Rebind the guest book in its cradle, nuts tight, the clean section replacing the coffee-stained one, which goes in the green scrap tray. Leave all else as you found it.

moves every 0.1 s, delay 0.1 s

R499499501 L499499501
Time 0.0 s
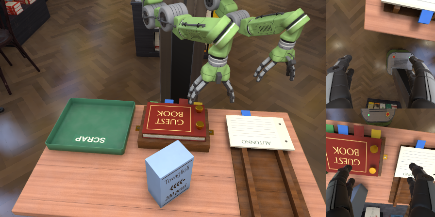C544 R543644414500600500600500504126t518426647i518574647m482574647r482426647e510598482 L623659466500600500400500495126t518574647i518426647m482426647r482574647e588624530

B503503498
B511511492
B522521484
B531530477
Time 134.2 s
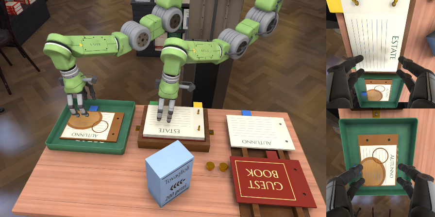C544 R426660421511599499491500400079t519452647i518548647m482548647r482452647e474613473 L503660415488599501491500400079t518548646i518453647m482452647r482548647e568616461

R554499497 L552500497
R554500497500500499500 L552500497
R553501496 L552501496
R553501496 L553501496
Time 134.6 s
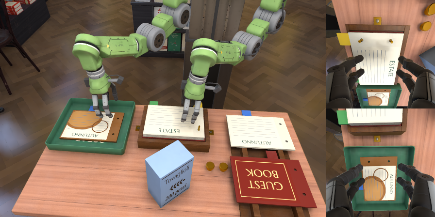C544 R449660420511599499491500400079t519452647i518548647m482548647r482452647e487617478 L526660413487599501491499400079t518548646i518452646m482452647r482548647e582621466

R554500496 L554501496
R555500496 L554501496
R556500496 L555500496
R555500497 L554500496
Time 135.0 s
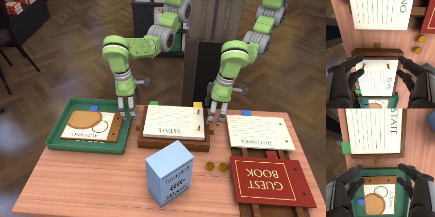C544 R472660417511599499491500400079t519452647i518548647m482548647r482452647e498621483 L549660410487599501491499400079t518548646i518452646m482452647r482548647e594623472

R554500497 L553501497e517497511
R554501496 L553501497e516494511
R554501496 L553501496e513494509
R554500496 L553501496e511495506
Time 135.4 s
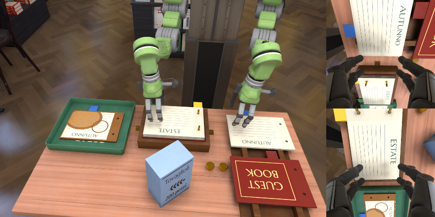C544 R497661415511599499491500400079t519452647i518548647m482548647r482452647e505624486 L573661408487599501491500400079t518548646i518452646m482452647r482548647e602622477

R554500496 L553500496
R554500496 L554500496
R553500497 L553500496e508495499
R553500496 L553501497
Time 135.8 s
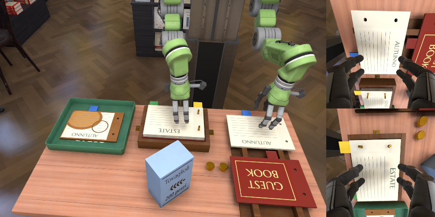C544 R520661413511599499491500400079t519452647i518548647m482548647r482452647e510628485 L596661406487599501491500400079t518548646i518452646m482452647r482548647e607621479

R554500496 L553501497
R553501497 L552502496500499499500
R549507497 L548507496
R544514497e509509492 L543514497e510505490
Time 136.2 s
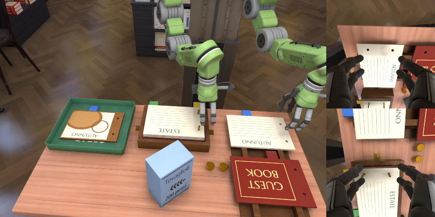C544 R544662411511599499491500400079t519452647i518548647m482548647r482452647e516630480 L620662404487599501492500400079t518548646i518452646m482452647r482548647e611620476

R532524497 L530525498
R519533499 L517533499
R508535500 L508534500
R502532500 L503530501
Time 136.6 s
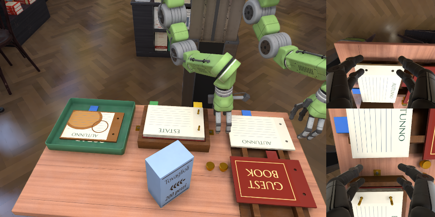C544 R557674410511599499491500400079t519452647i518548647m482548647r482452647e521635478 L632674403487599501492500400079t518548646i518452646m482452647r482548647e615625474

R500523500 L500523501
R500515501 L499515501
R499507501 L500506501
hold
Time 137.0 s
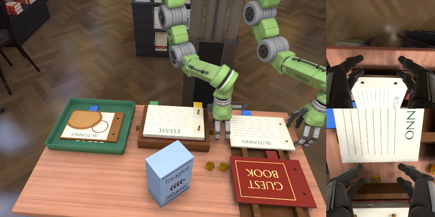C544 R557683410512599499491500400079t519452647i518548647m482548647r482452647e521639479 L632683403488599501492500400079t518548646i518452646m482452647r482548647e615630474

L499499501
hold
hold
hold
L498499501
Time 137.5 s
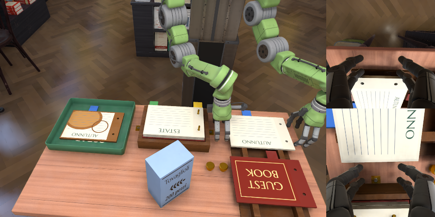C544 R557683410512599499491500400079t519452647i518548647m482548647r482452647e521639480 L632683403488599501492500400079t518548646i518452646m482452647r482548647e614630474

R498500501
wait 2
R499499501
L499499501
R501499501 L498499501
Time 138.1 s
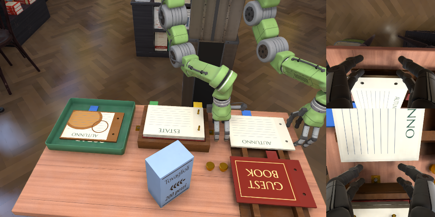C544 R557683409512599499491500400079t519452647i518548647m482548647r482452647e521640480 L632683403488599501492500400079t518548646i518452646m482452647r482548647e614630475

R503499501 L496499501
R504500501 L496499501
R504500500 L496499501
R504499500 L496499501
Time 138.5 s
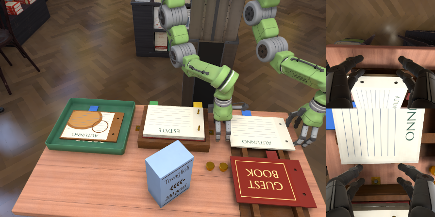C544 R558684409512599499491500400079t519452647i518548647m482548647r482452647e521639479 L631683403488599501492500400079t518548646i518452646m482452647r482548647e614630475

R503499501 L497499501
R502498502500500499500 L497498501
R502495502 L497495501
R501492501 L498492501
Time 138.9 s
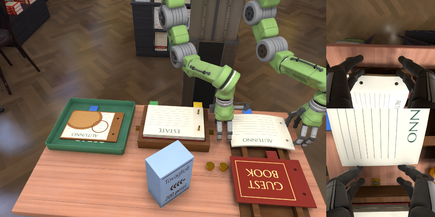C544 R559683409512599499491500400079t518452647i518548647m482548647r482452647e522639479 L630683403488599501492500400079t518548646i518452646m482452647r482548647e614630475

R500490501t500499499 L499491502
R499490501 L499490501
R499491501 L499490501m500500499
R499493501 L499493501
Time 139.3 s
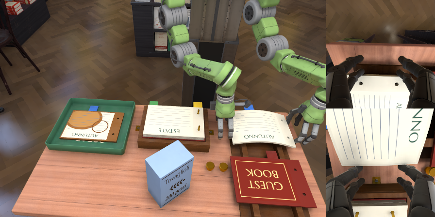C544 R559679409512599499491500400080t518452646i518548647m482548647r482452647e522638478 L630679403488599501492500400079t518548646i518452646m482452647r482548647e614629475

Ri500501500
R500499501
L499499501m500501500
Rt500500501 Lm500501501
L499498501
